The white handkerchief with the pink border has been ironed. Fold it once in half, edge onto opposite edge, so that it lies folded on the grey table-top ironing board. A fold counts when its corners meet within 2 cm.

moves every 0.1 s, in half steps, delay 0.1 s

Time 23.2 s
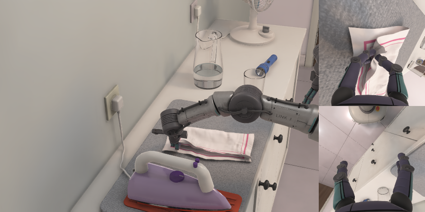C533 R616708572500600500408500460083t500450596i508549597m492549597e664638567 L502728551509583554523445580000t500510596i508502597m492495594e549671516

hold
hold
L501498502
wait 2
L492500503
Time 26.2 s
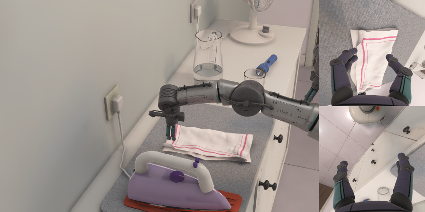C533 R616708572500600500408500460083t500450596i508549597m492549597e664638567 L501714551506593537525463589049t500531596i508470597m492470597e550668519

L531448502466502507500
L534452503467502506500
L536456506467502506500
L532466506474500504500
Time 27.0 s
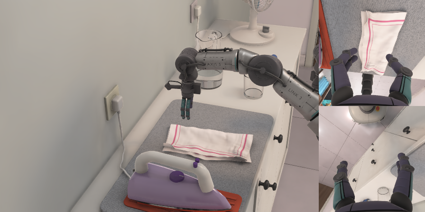C533 R616708572500600500408500460083t500450596i508549597m492549597e664638567 L511698552500600500528500596049t500531596i508470597m492470597e563654531

hold
Lt500499500
L495504504500500503500t500496500i500504500m500504500
L489510508t500495500i500505500m500505500
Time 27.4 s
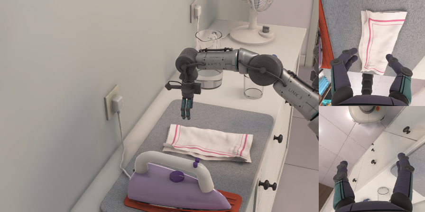C533 R616708572500600500408500460083t500450596i508549597m492549597e664638567 L511699552500600500528500596049t500530596i508470597m492470597e563654531

L480522517500502507500i500505500m500505500
L467538526499502513500t500495500i500505500m500505500
L460554529500500517500t500495500i500505500m500505500
L458570528501500522500t500495500i500505500m500505500
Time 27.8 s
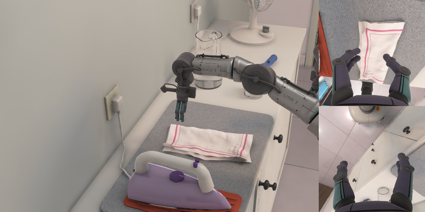C533 R616708572500600500408500460083t500450596i508549597m492549597e664638567 L505705556493600500528502596037t500525596i508476597m492476597e559662531

L462578520500502520500t500495499e477590492
L473580510502502516500t500499500i500501500m500501500e481574491
L481568501503500510500i500501500m500501500e494546495
L491550494501500504500
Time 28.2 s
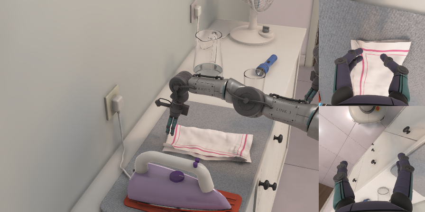C533 R616708572500600500408500460083t500450596i508549597m492549597e664638567 L498722560480598500528506596030t500521596i508479597m492479597e554679530

L493530487
L493516483e500496500
L493508483
L495506484
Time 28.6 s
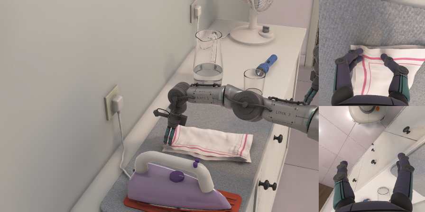C533 R616708572500600500408500460083t500450596i508549597m492549597e664638567 L496729557479598500528506596030t500521596i508480597m492480597e554682530

L495508484
L497508485
L497506490
hold
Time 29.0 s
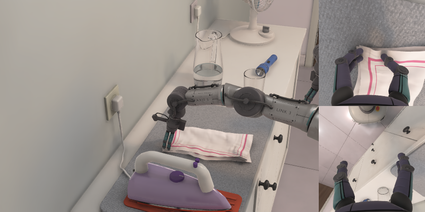C533 R616708572500600500408500460083t500450596i508549597m492549597e664638567 L495730554478598500528506596030t500522596i508480597m492480597e554679530

Lt500499500
Lt500498500
Lt500499500
L500502500t500496500i500504500m500504500
L501504502t500494500i500505500m500505500
L500506503i500505500m500505500
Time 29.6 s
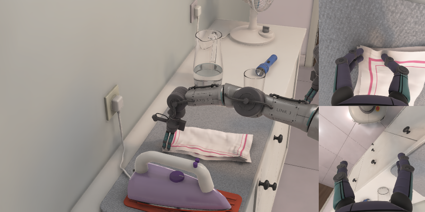C533 R616708572500600500408500460083t500450596i508549597m492549597e664638567 L495730554478598501528506596030t500522596i508480597m492480597e554679530

L500506503t500494500i500505500m500505500
L501506502t500494500i500505500m500505500
L502506503i500505500m500506500
Lt500494500i500505500m500506500
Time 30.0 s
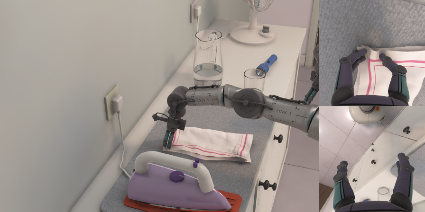C533 R616708572500600500408500460083t500450596i508549597m492549597e664638567 L495730555478598501528505596021t500518596i508487597m492484597e554680530

L500508503t500494500i500505500m500507500
L501508504t500493499i500506500
Lt500498499i500506500m500503499
L501508504i500506500
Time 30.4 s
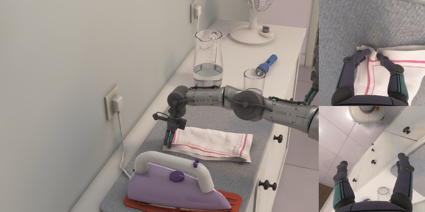C533 R616708572500600500408500460083t500450596i508549597m492549597e664638567 L496730555478598500528506596013t500513596i508493597m492484598e554682530

L502506506i500506500
Li500506499m500503499
Lt500499500i500502499
Lt500495498i500504497m500507498
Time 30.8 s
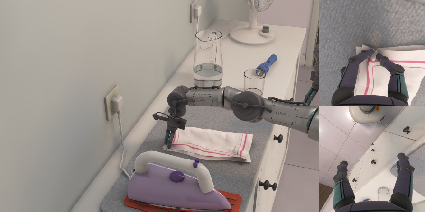C533 R616708572500600500408500460083t500450596i508549597m492549597e664638567 L496731555478598500528506596010t500512595i508499597m492483597e554683530

Lt500491497i500506496m500511497
Lt500489496i500508496m500513497
hold
Li500508496
L501502502t500492496m500506498
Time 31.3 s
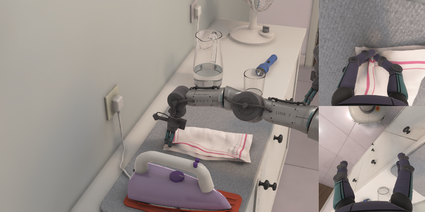C533 R616708572500600500408500460083t500450596i508549597m492549597e664638567 L496731556478598500528506596001t500508594i508500596m492490595e554683530

Lt500491496i500509495
Li500509496
hold
Lm500504499
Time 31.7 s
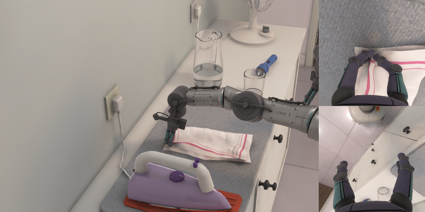C533 R616708572500600500408500460083t500450596i508549597m492549597e664638567 L496731556478598500528506596000t500507594i508500596m492493595e554683530

Li500510495
L500500500t500493497i500508496m500503499
Lt500501500i500497500m500496501
L500498500t500513502i500482501m500487502
L500496500t500518502i500475501m500482502
L500496500t500519501i500478500m500483501
L501496502t500516500i500487499m500487500
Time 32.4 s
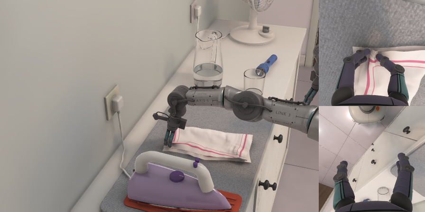C533 R616708572500600500408500460083t500450596i508549597m492549597e664638567 L496730556479598500528506596018t500516596i508488597m492484596e554682530

L501492502t500511499m500495500
L503484500t500503500m500499500
L510474497i500501500
L525460494500500497500t500493500i500505500m500504500
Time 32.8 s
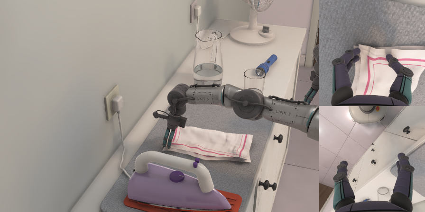C533 R616708572500600500408500460083t500450596i508549597m492549597e664638567 L496729556479598500528506596045t500531596i508475597m492473597e554680531

L545452490499500496500t500498500i500499500m500501500
L567456486499500491500t500498500i500499500m500501500
L585464481499498488500
L592474477498498487500i500499500
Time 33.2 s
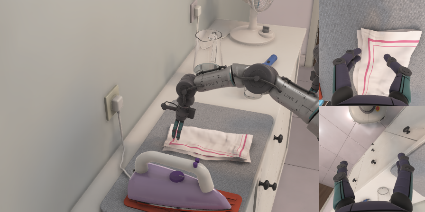C533 R616708572500600500408500460083t500450596i508549597m492549597e664638567 L505719555482598500529505596040t500527596i508476597m492475597e563661536

L597484477497500485500
L598492478498500484500
L597496477499498486500
L597502477498498487500
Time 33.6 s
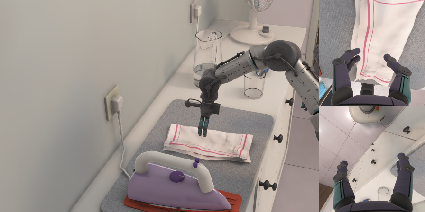C533 R616708572500600500408500460083t500450596i508549597m492549597e664638567 L526715550492600499529503596040t500527596i508475597m492475597e576645536

L595510478499500488500
L586514479500500493500
L572516480
L550514484
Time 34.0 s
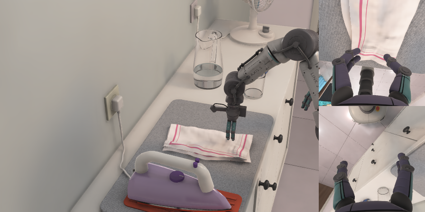C533 R616708572500600500408500460083t500450596i508549597m492549597e664638567 L547717546499600499528501596040t500527596i508475597m492475597e587637534

L530510490
L513506498
hold
hold
